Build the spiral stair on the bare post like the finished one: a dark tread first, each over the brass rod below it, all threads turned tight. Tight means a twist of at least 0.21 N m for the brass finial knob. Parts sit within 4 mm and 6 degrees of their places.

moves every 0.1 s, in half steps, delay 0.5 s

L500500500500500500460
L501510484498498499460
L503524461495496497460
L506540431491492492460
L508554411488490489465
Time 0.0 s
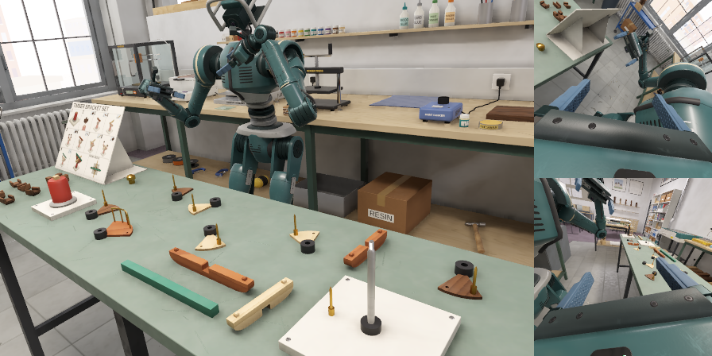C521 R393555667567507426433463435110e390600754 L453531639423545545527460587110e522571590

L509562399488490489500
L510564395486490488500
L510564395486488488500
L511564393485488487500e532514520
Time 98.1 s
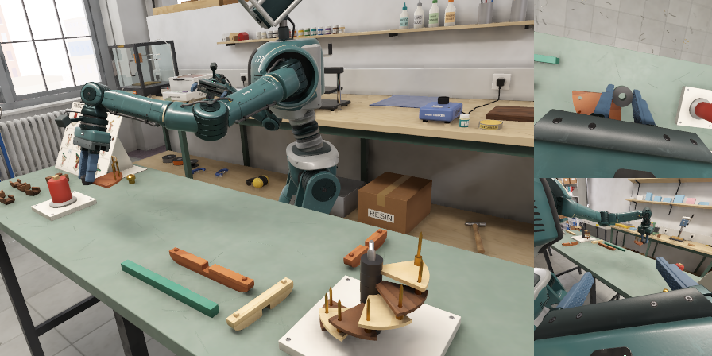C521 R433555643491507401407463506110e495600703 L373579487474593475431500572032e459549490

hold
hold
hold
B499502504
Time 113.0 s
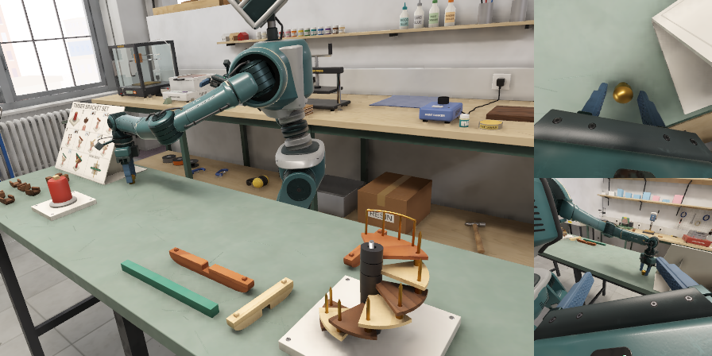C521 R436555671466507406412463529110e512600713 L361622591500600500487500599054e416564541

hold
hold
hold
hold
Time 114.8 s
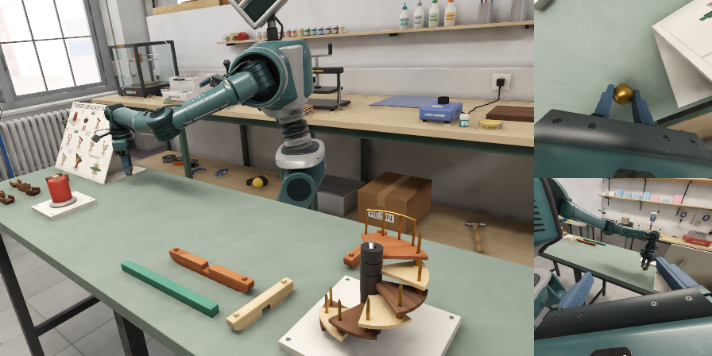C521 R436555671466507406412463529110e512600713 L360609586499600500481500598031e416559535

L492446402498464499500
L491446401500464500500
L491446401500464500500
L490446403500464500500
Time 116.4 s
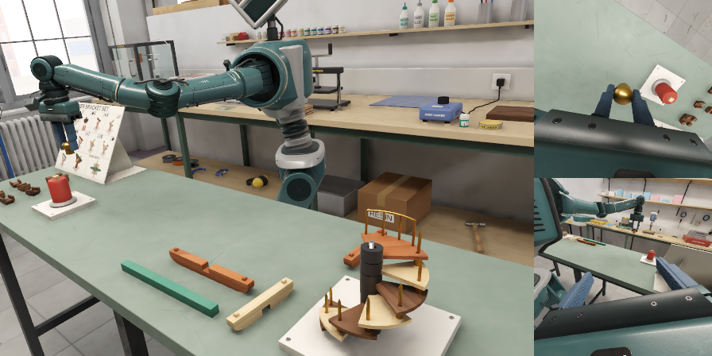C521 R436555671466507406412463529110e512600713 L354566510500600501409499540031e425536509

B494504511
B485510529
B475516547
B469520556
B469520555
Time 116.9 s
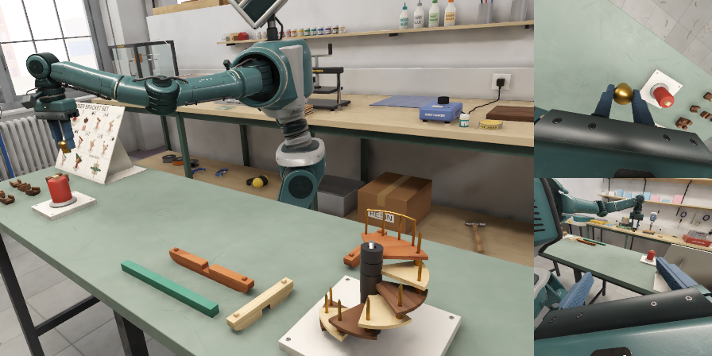C521 R436555671466507406412463529110e512600713 L355566508500600501408499539031e425536509

B476516544
B487509525
B494505513
B492508519
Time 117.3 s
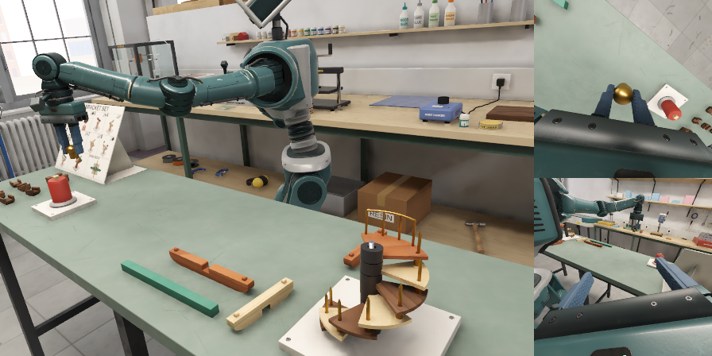C521 R438555655477507403409463519110e508600706 L375566484500600501404499528031e445536494

B483516537
B476523553
B473526557
B476523550
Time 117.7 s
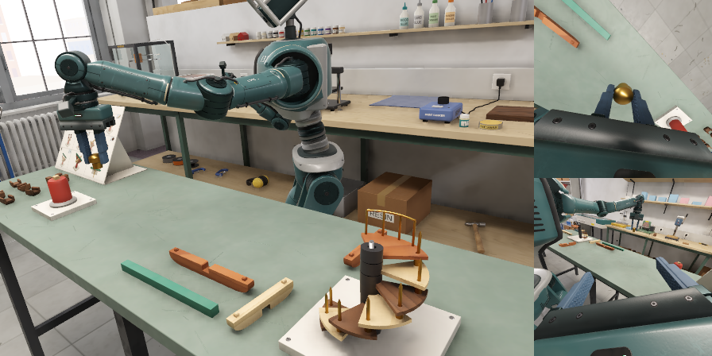C521 R441555642486507401408463510110e506600699 L393566467499600501402499519031e463536482

B484516534
B493507516
B497505510
B496509516
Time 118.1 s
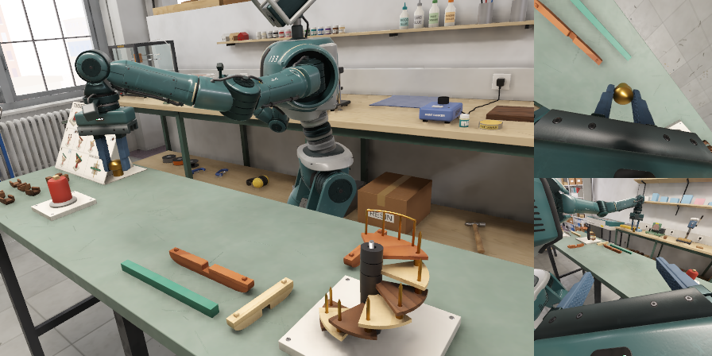C521 R445555623499507400407463498110e501600688 L421566443499600501400499506031e487536468

B491517530
B487524542
B483530551
B482533557
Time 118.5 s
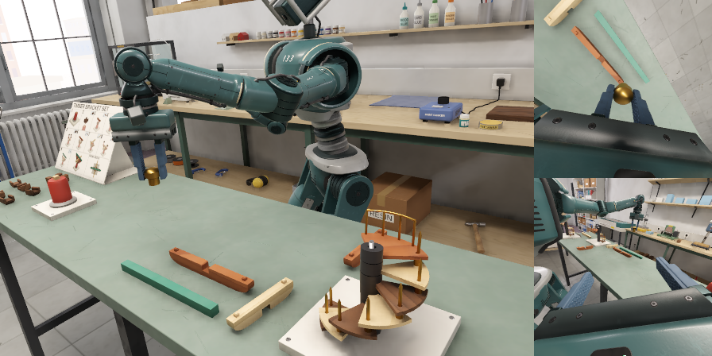C521 R448555614506507400407463492110e500600682 L436566432499600501400499499031e501536461

B480534560
B480534560
B481533557
B484529552
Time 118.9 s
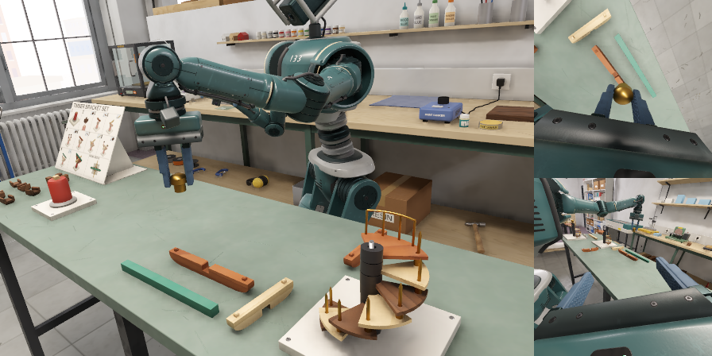C521 R452555596517507402409463482110e497600670 L461566415499600501401499488031e522536450

B487524544
B490519533
B493512521
B497505509
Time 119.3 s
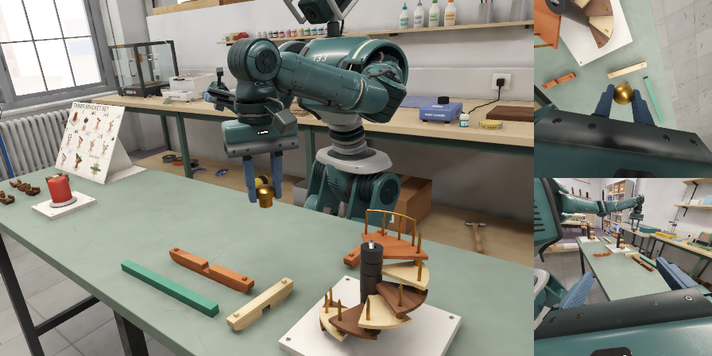C521 R465555567535507407414463465110e495600650 L508566390499600501405499470031e557536438

hold
hold
hold
hold
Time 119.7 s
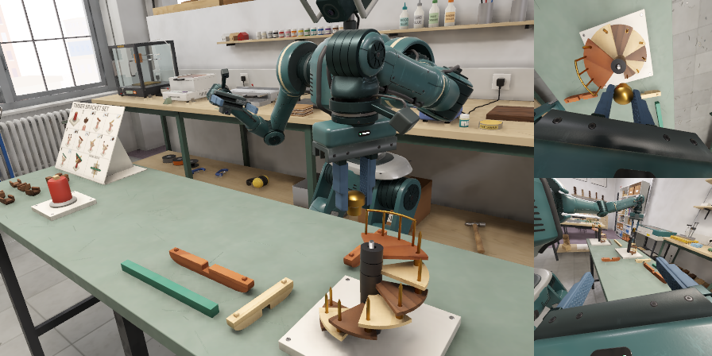C521 R473555555543507410417463458110e495600639 L530566383499600501408499462031e579536434

hold
hold
hold
hold
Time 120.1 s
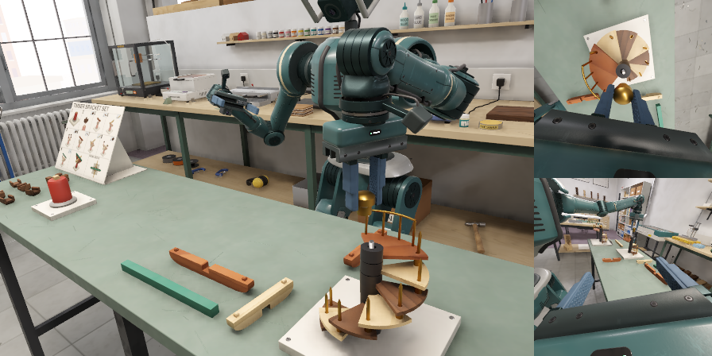C521 R472555555543507410417463458110e495600639 L530566383499600500408499462031e579536434

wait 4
L505516489
L510532478
L511542481
L505538489
L502526497
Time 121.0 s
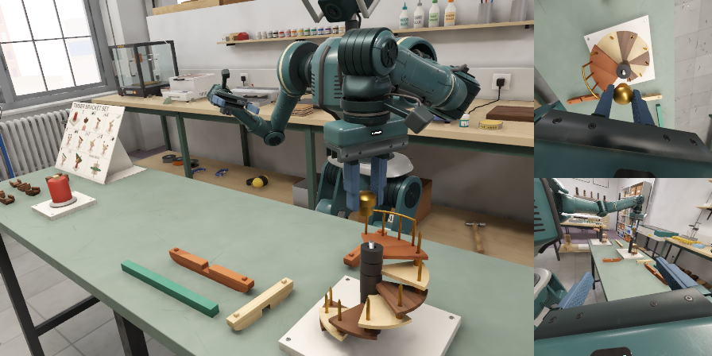C521 R472555555543507410417463458110e495600638 L530566383499600501408499462031e579536434

L500516500
L500512500
L500514500
L500512500
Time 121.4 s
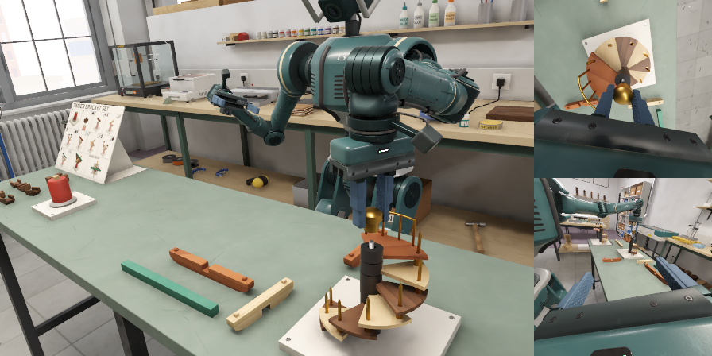C521 R472555555543507410417463458110e495600638 L532573379499600501408499462031e579538434

L500510500
hold
L500502500
hold
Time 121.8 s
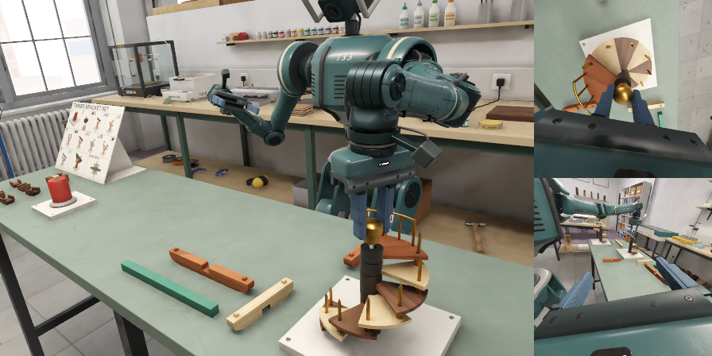C521 R472555555543507410417463458110e495600638 L532577379499600500408499462031e580540434

hold
L501502498500526500500
L501502498498556499500
L501502498497584501500
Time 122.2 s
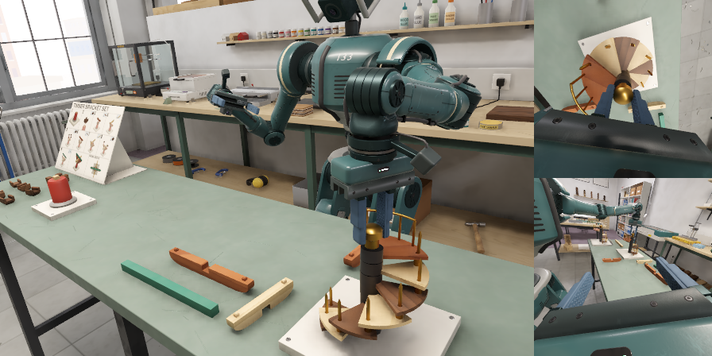C521 R472555555543507410417463458110e495600638 L532578379499600501408499462031e580540434

L500502500499600502500
L500502500497608501500
L500502500497612501500
L500502500499612502500
L498502499499612502500
L498502499499610502500
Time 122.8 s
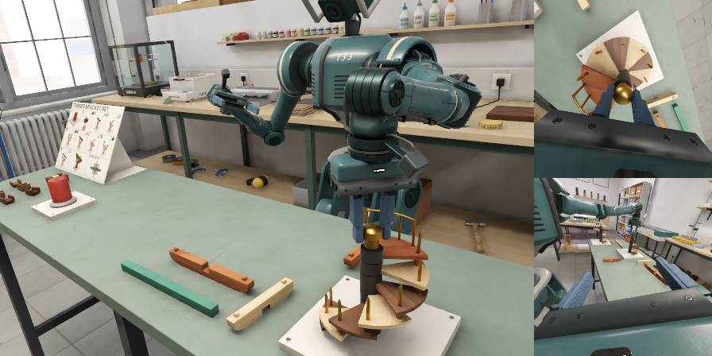C521 R472555555543507410417463458110e495600638 L532578379499600501401499514031e581540434

L497502501499612502500
L497502501499612502500
L499502502499612502500
L499502502499612502500
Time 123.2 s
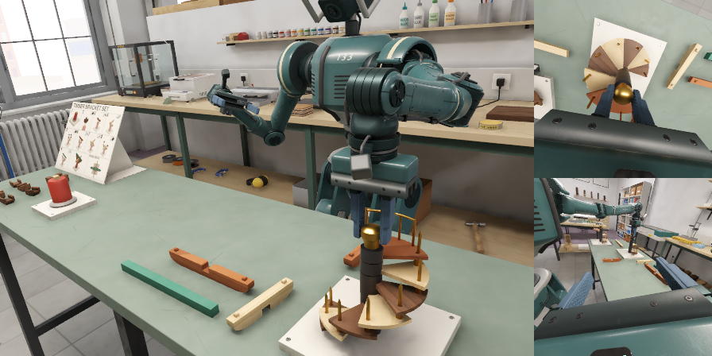C521 R472555555543507410417463458110e495600638 L532578379499600500433499574031e581539434

L498502503497612501500
L498502503497612501500
L498502503499612502500
L498502503499612502500
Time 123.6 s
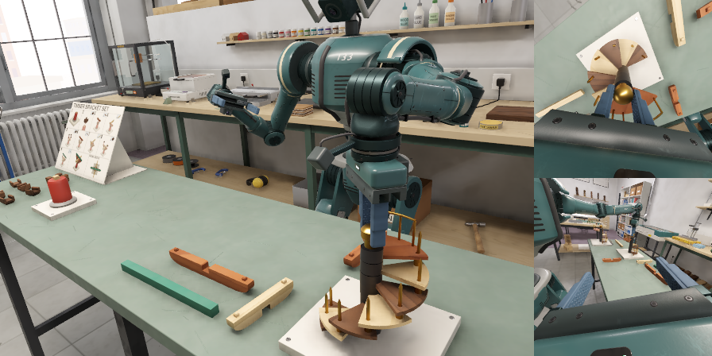C521 R472555555543507410417463458110e495600638 L532578379499600501505499600031e581538434

L498502503499612502500
L499502504499612502500
L499502504499610502500
L499502504499594502500
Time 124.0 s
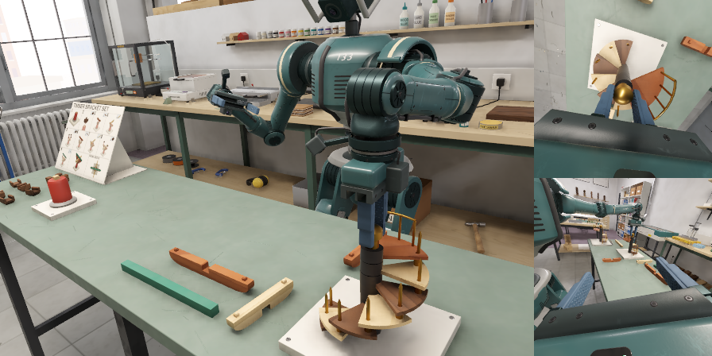C521 R472555555543507410417463458110e495600638 L532578379499600501581500559031e581537434

L499502504502574501510
L501502506502544501500
L501500503499518502500
hold
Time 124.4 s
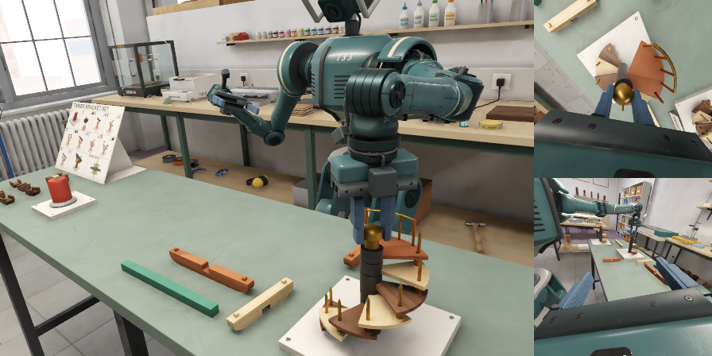C521 R472555555543507410417463458110e495600638 L532578379499600500600501493031e581537434

L498500499500500500500
hold
L500500500
L503500499500496500500
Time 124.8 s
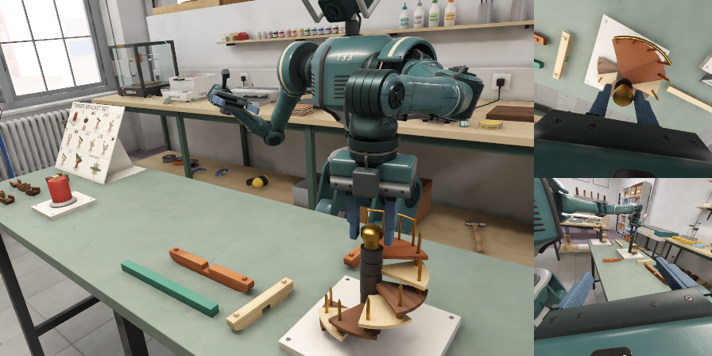C521 R472555555543507410417463458110e495600638 L532578380499600501587501451041e582537434

L501500498500474500500
L500500500500446500500
L499500502502416501500
L500500500503398499500
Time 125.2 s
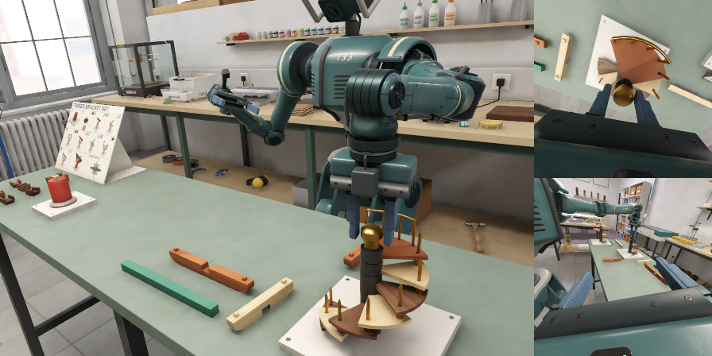C521 R472555555543507410417463458110e495600638 L532578379499600500587501451041e582537434

L500500500503390499500
L498500499501388498500
L500500500500386500500
L500500500500386500500
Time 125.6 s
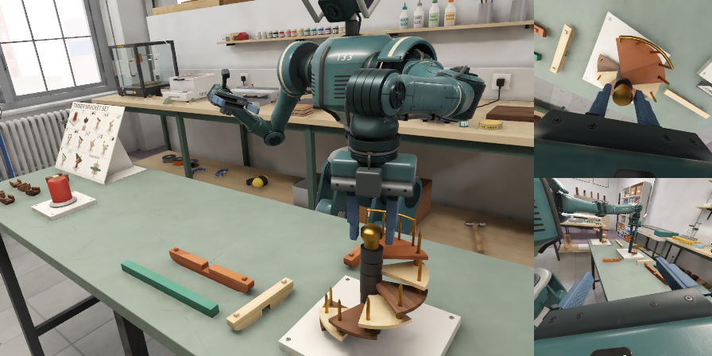C521 R472555555543507410417463458110e495600638 L532578379499600500597501474041e582537434

L500500500500386500500
L500500500503388499500
L500500500503388499500
L500500500501388498500
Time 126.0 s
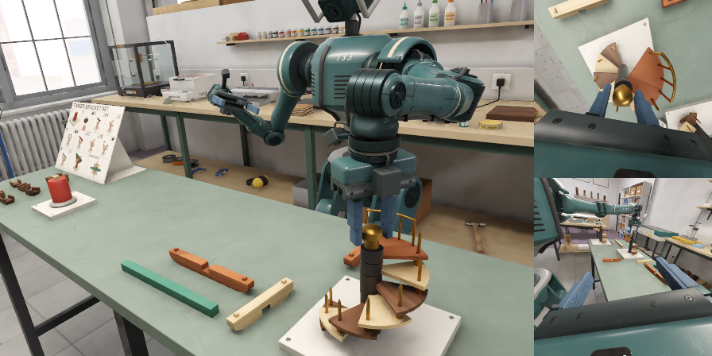C521 R472555555543507410417463458110e495600638 L532578379499600501581501558041e582538434

L500500500500386500500
L500500500500386500500
L500500500500386500500
L500500500503388499500
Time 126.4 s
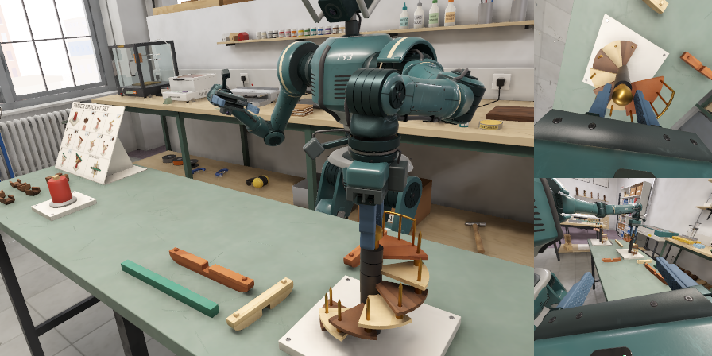C521 R472555555543507410417463458110e495600638 L532578379499600501524500597041e582538434

L500500500503388499500
L500500500501388498500
L500500500500388500500
L500500500500388500500
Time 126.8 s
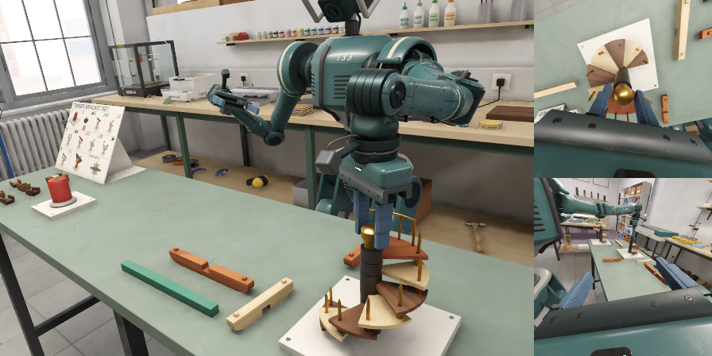C521 R472555555543507410417463458110e495600638 L532578379499600500446499584041e582539434

L500500500500386500500
L499500502503386499500
L500500500503386499500
L500500500503386499500
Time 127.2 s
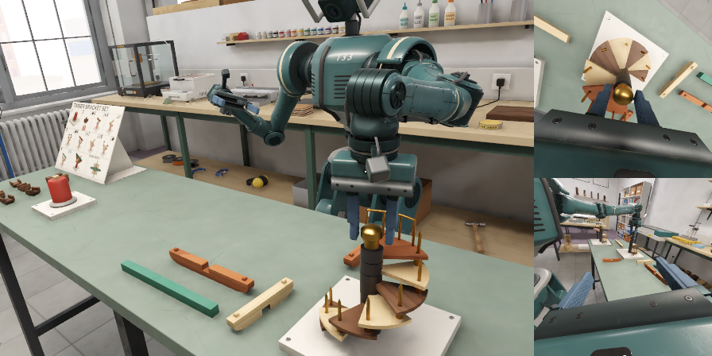C521 R472555555543507410417463458110e495600638 L532578379499600500402499520041e581540434

L500500500500388500500
L500500500500388500500
L501500498501388498500
L500500500503390499500
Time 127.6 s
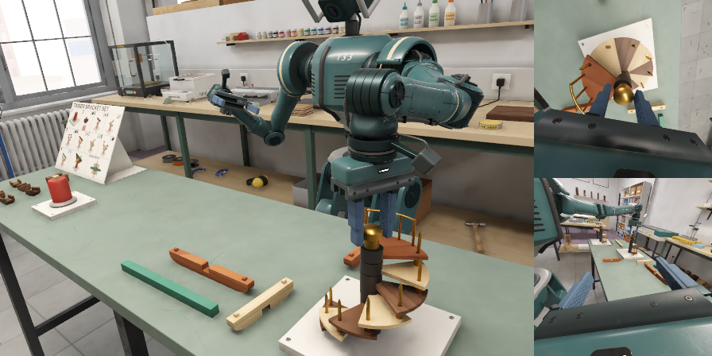C521 R472555555543507410417463458110e495600638 L532578379499600500418499443041e581540434

L500500500502404501500
L500500500500426500486
L500500500500456500500
hold
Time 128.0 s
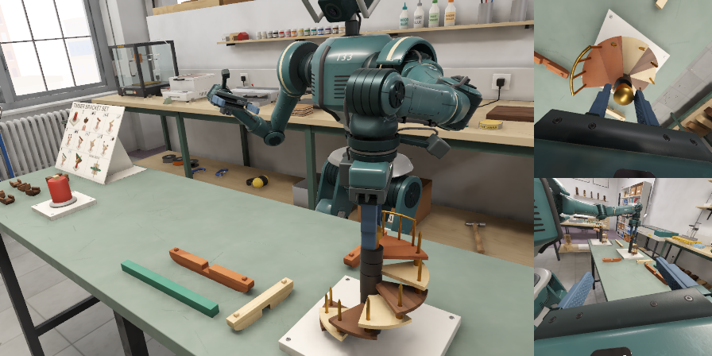C521 R472555555543507410417463458110e495600638 L532578379499600500494500400041e580541434

hold
L499500502500500500500
L499500502500500500494
hold
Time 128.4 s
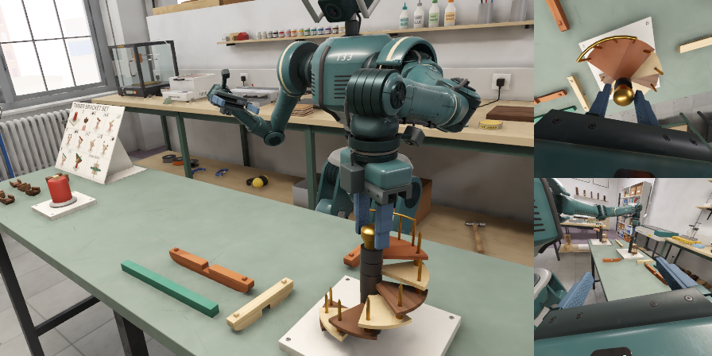C521 R472555555543507410417463458110e495600638 L532578379499600500544501410035e580542434

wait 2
L499500502500528500500
L499500502500556500500
L499500502500586500500
L499500502500604500500
L499500502498614499500
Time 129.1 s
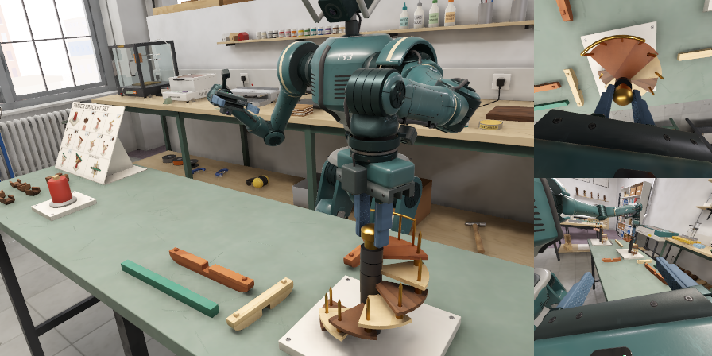C521 R472555555543507410417463458110e495600638 L532578379499600500547500412031e580542434

L499500502498614499500
L499500502497614501500
L499500502499616502500
L499500502499616502500
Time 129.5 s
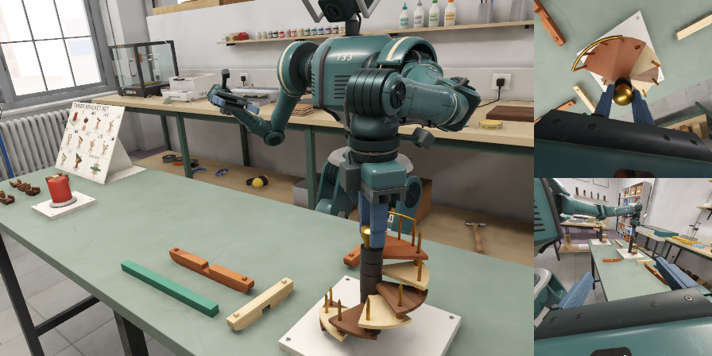C521 R472555555543507410417463458110e495600638 L532578379499600501496501400031e580541434

L499500502497616501500
L499500502497616501500
L501500503499616502500
L501500503500614500500
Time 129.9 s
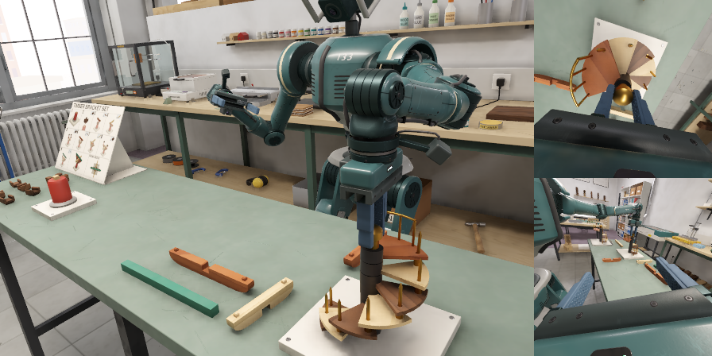C521 R472555555543507410417463458110e495600638 L532578379500600500419500441031e580540434

L501500503500614500500
L501500503499616502500
L501500503499616502500
L501500503500614500500
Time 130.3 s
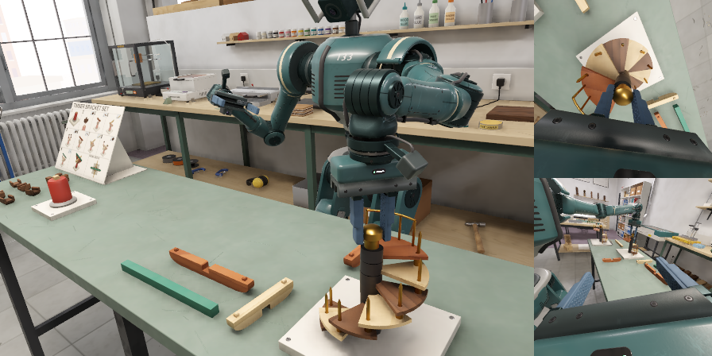C521 R472555555543507410417463458110e495600638 L532578379500600499400500508031e581539434

L501500503498614499500
L501500503498616499500
L501500503498616499500
L501500503497616501500
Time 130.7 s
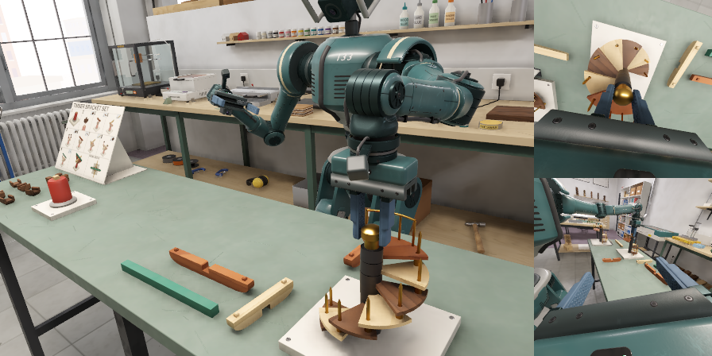C521 R472555555543507410417463458110e495600638 L532578379499600499436500577031e582539434

L501500503497616501500
L501500503497614501500
L501500503498614499500
L501500503500616500500
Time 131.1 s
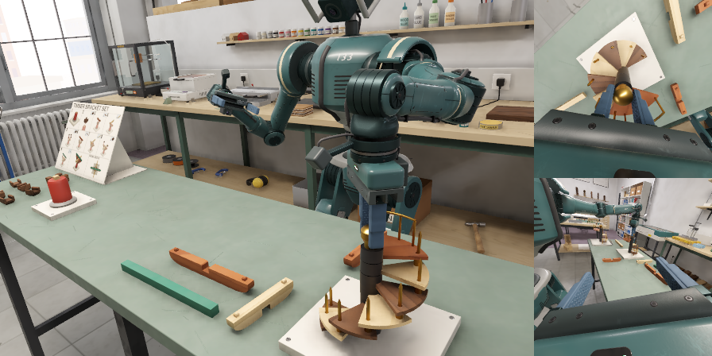C521 R472555555543507410417463458110e495600638 L532578379499600500511500599031e582538434

L501500503500616500500
L501500503499616502500
L501500503499612502500
L501500503499598502500
